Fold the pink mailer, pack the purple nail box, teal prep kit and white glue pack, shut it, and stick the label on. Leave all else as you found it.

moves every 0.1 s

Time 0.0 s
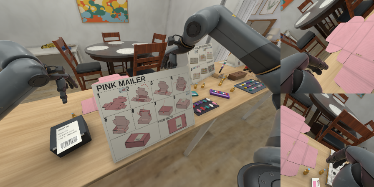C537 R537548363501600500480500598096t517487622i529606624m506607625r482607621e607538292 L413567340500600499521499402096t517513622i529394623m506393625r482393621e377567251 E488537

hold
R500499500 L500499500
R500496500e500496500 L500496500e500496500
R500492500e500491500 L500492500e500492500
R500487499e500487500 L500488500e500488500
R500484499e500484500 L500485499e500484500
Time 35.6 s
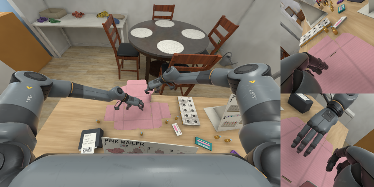C555 R524650359498600500400498496024t517518608i526574609m506544575r487540567e589554303 L488664332500600500400500495096t517510622i529394623m506392625r482393621e405559300 E500554

hold
hold
hold
hold
hold
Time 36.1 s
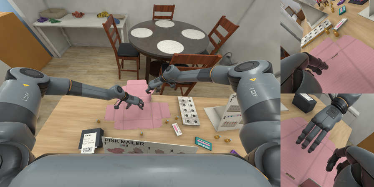C555 R525649359500600500400500494024t517518608i526574609m506544575r487540567e589553303 L488662332500600500400500495096t517513622i529394623m506393625r482393621e405557301 E500554

Ri500502502
Rt500496507i500508510m500501511r500499505
Rt499485514i501520515m500512532r500501524
R500500500t500474513i502525511m500540545r499527549
Rt500476507i502518505m500559535r496554548
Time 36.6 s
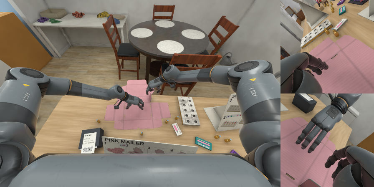C555 R525649359500600500400500494056t516503622i528595624m506557609r487543596e589553304 L488662332500600500400500495096t517513622i529394623m506393625r482393621e406557301 E500554

Rm500550515r495563526
Rt500494499i500504499m500523501
Rt500497499i500503499m500509499r498518497
hold
R497501501500498500500t500505501i499492501m500494500r500496499
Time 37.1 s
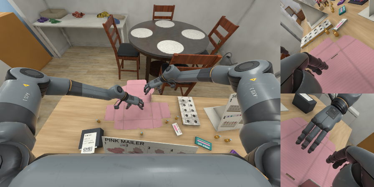C555 R525649359500600500400500494096t517487622i529606623m506606624r482606621e589553304 L488662332500600500400500495096t517513622i529394623m506393625r482393621e406557301 E500554

R491503502500494500500t500511501i499485501m500488500r501490500 L500499500
R489503502500493500500t500515501i499486500m500488500r501488500
R493501501t500514500i499489499m500488500r501488500
Rt500513500i499488500m500488500r501488500
Rt500513500i499486500m500488500r501488500
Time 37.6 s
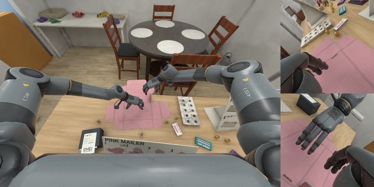C555 R522650360500600500401500487063t517507623i527585624m506588624r484589621e585554305 L488662332500600500400500495096t517513622i529394623m506393625r482393621e406557301 E500554

Rt500513500i499487500m500488500r501488500
Rt500511500i500495500m500488500r501488500
R500505500t500508500i500496500m500495500r500495500
R500514500t500502500i500497500m500495500r500495500
R500520500500499500500t500502500r500496500
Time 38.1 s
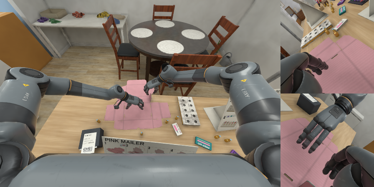C555 R522652360500600500401500487035t517521623i526572624m506574624r485575621e584556305 L488662332500600500400500495096t517513622i529394623m506393625r482393621e406557301 E500554

R500522500i500499500m500498500r500497500
R500522500t501510498i500495499m500497499
R500522499t500501500i500500501m500499500
R500517499t500506499i500497500m500498500
R500508500t499496501i500502501m500501501
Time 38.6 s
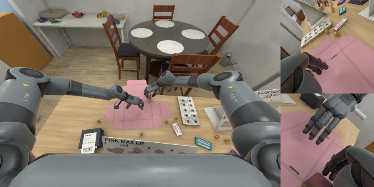C555 R522664360500600499401500486027t517526623i526569625m506570624r485572621e580565305 L488662332500600500400500495096t517513622i529394623m506393625r482393621e405557301 E500554

hold
Rt500496501i500502500m500501500
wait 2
Rt500503500i500497500m500497500r500497500
Rt500506500i500495500m500495500r500495500
Rm500495500r500495500
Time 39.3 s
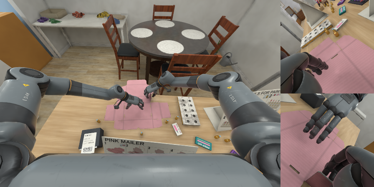C555 R522664360500600500401500486026t517525624i525568625m506568625r485569621e580566305 L488662332500600500400500495096t517513622i529394623m506393625r482393621e405557301 E500554

Rt500505500i500495500m500495500r500495500
Rt500504500i500495500m500495500r500495500
Rt500504500i500495500m500495500r500495500
Rt500504500i500495500m500495500r500495500
Rt500505500i500495500m500495500r500495500
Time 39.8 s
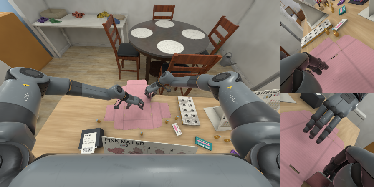C555 R522664360500600500401500486012t517532624i525561625m506561625r486561621e580566305 L488662332500600500400500495096t517513622i529394623m506393625r482393621e405557301 E500554

Rt500505500i499495500m500495500r500495500
Rt500505500i499494500m500495500r500494500
Rt500505500i499494500m500495500r501494500
Rt500505500m500495500
Rt501509497i500494498m500498499r500495500
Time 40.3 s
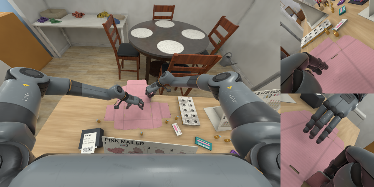C555 R522664360500600500401500486000t517537624i524554626m506553625r487553621e580566305 L488662332500600500400500495096t517513622i529394623m506393625r482393621e405557301 E500554

Rt502519492i499490495m500497497
Rt503526488i499486493m500495496
Rr500495497
Ri499484493m500493497r501494497
hold
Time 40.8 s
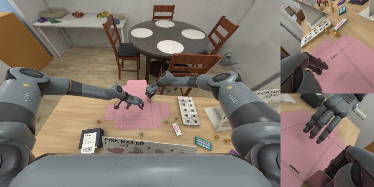C555 R522664360500600500401500486000t517540623i524554625m506553624r487551621e580566305 L488662332500600500400500495096t517513622i529394623m506393625r482393621e405557301 E500554

Rr500495498
R499500501
R496500509
R492500517
R489500521
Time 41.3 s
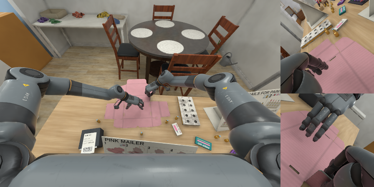C555 R520664364500600500401500486000t517540623i524554625m506553624r487551621e575568306 L488662332500600500400500495096t517513622i529394623m506393625r482393621e405557301 E500554

R489500520 L499500500
R494500512
R498500504
hold
hold
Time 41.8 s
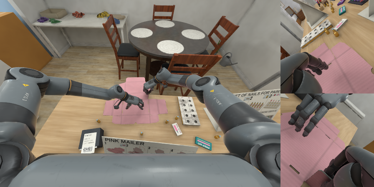C555 R518664369500600500401500486000t517540623i524554625m506553624r487551621e567572306 L488662332500600500400500495096t517513622i529394623m506393625r482393621e405557301 E500554

hold
hold
Rt502513496i499492497m500497499r500497499
Rt499500500i500499500m500499500r500499500
Rt500499500i500501500m500501500r500501500
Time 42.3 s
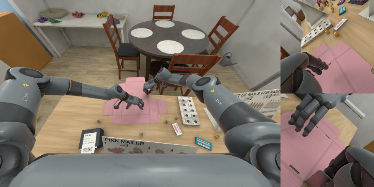C555 R518664369500600500401500486000t517538624i524554625m506553624r487551622e567572306 L488662332500600500400500495096t517513622i529394623m506393625r482393621e405557301 E500554

Rt500499500i500502500m500502500r500502500
Rt500499499i500502499m500503499r500503500
Rt500498500i500503500m500503500r500503500
Rt500491500i501508500m500509500r499510500
Rt500487500i501513500m500513500r499514499
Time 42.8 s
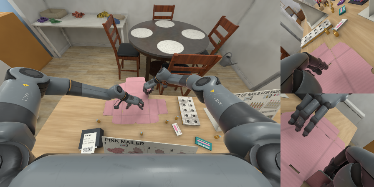C555 R518664369500600500401500486008t517534624i525559625m506558624r487556622e567572306 L488662332500600500400500495096t517513622i529394623m506393625r482393621e405557301 E500554

Rm500512500
Rr499509500
hold
hold
hold
hold
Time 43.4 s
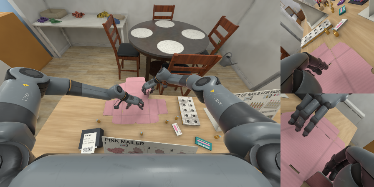C555 R518664369500600500401500486030t517523623i526570625m506570624r485570621e567572306 L488662332500600500400500495096t517513622i529394623m506393625r482393621e405557301 E500554

hold
hold
R500492500
R500479500
R500469500
R500467499
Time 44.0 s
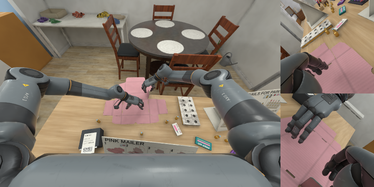C555 R518655369500600500401500487030t517523623i526570625m506570624r485570621e572565308 L488662332500600500400500495096t517513622i529394623m506393625r482393621e405557301 E500554

R500474499
hold
R500497500
hold
R500500500
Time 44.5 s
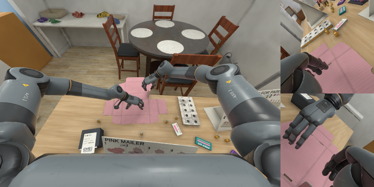C555 R518650369500600500401500487030t517523623i526570625m506570624r485570621e575560308 L488662332500600500400500495096t517513622i529394623m506393625r482393621e405557301 E500554

Rt500499500i500502500m500499500e499497500
Rt500491501i501510502m500492496r500495497
Rt500479502i502520502m500477478r502479485
Rt501473500i503528499m500477463r502472468
Rt501475498i503524497m500486463r501477456
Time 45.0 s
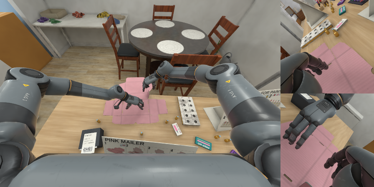C555 R518650369500600500401500486054t517500625i528596626m506546594r487544596e575559308 L488662332500600500400500495096t517513622i529394623m506393625r482393621e405557301 E500554

Rt500483496m500497477r500492465
Rt500491498m500498491r500498483
Rt500496499m500499494r500499494
Rr500500496
hold
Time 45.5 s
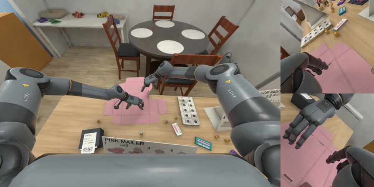C555 R518650369500600500401500487071t517487622i529605624m506544575r487540568e575559308 L488662332500600500400500495096t517513622i529394623m506393625r482393621e405557301 E500554

R503501499500502501500t500503501i499492501 L499502503
R511506495500509503500t500509501i499486501 L495509511
R519510490500516505500t500511501i499486498 L492516518
R523511488500518506500t500511501i499488492 L490519521
R521509490500515506500t500510497i499487485 L492518518
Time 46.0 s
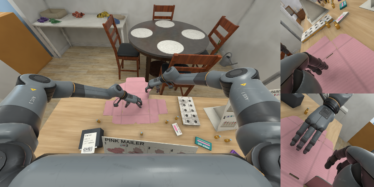C555 R525654365493600501401493509048t517500624i527584619m506544575r487540567e586560304 L484669340500600500400500495096t517513622i529394623m506393625r482393621e407563300 E500554

R512506494500509504500t500512490i499489487 L495518511
Rt500513484i500497493 L498517503
Rt500510487i500497498 L498517500
Rt500503499i500497499 L499514500
Rt500503504i499491498m500500498r500500498 L498513500
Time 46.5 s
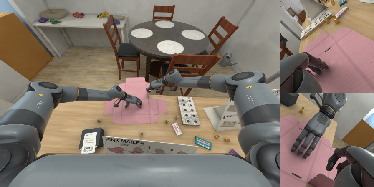C555 R527655365490600501401490514027t517515611i527574609m506544575r487540567e591561302 L484675343502600501400502495096t517513622i529394623m506393624r482393621e410571300 E500554

Rt500502499i500499500m500500499r500501500 Lm500500501
R502502503t501506496i500496499m500500499r500500499 L499512500
Rt501511494i500492497m500500497r500500497
R501504497t499498498i500502501m500500499r500500499 L498512500m500499502
R502512482t499497500m500500502r500500502 Lt500498501
